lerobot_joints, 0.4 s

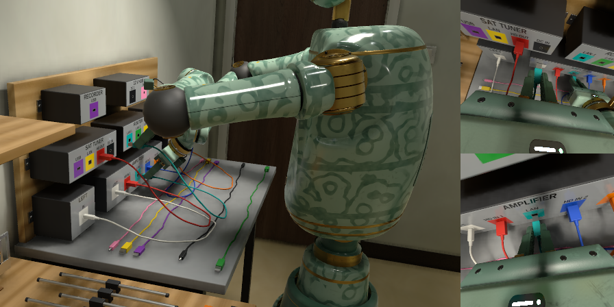R joints 85 25 -114 96 47 -74 -59, 573 -106 59, 67 0 -74, 0 -100 0, 14. L joints 85 27 -87 116 73 -109 -58, 527 70 211, 66 -1 -75, -1 -100 0, 14. Torso joints 325. Base. Camera 82 1110 531, 19 -94 -29, -97 -22 7
{"right_j1.pos": 85.5, "right_j2.pos": 24.6, "right_j3.pos": -114.0, "right_j4.pos": 96.5, "right_j5.pos": 47.3, "right_j6.pos": -73.9, "right_j7.pos": -58.9, "right_grip.pos": 13, "left_j1.pos": 85.0, "left_j2.pos": 27.2, "left_j3.pos": -87.3, "left_j4.pos": 115.8, "left_j5.pos": 72.6, "left_j6.pos": -109.4, "left_j7.pos": -58.0, "left_grip.pos": 13, "t1.pos": 325.0, "forward.pos": 0.0, "left.pos": 0.0, "turn_left.pos": 0.0}

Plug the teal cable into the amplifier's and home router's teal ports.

{"right_j1.pos": 85.8, "right_j2.pos": 23.8, "right_j3.pos": -113.8, "right_j4.pos": 93.2, "right_j5.pos": 47.7, "right_j6.pos": -71.2, "right_j7.pos": -61.6, "right_grip.pos": 0, "left_j1.pos": 84.9, "left_j2.pos": 27.1, "left_j3.pos": -87.2, "left_j4.pos": 115.6, "left_j5.pos": 72.6, "left_j6.pos": -109.3, "left_j7.pos": -58.1, "left_grip.pos": 0, "t1.pos": 325.0, "forward.pos": -0.1, "left.pos": 0.0, "turn_left.pos": 0.0}
